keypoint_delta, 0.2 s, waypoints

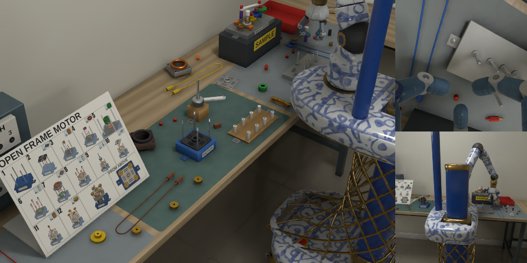R 466 1144 2087, 0 100 0, -66 -1 -75, 29, tips 0 -23 133, 20 11 133, -20 11 132. Base. Camera 1257, 0 61 79, 100 0 0

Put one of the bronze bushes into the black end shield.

R531505540507499500493499501t500500500i500500500m500500500
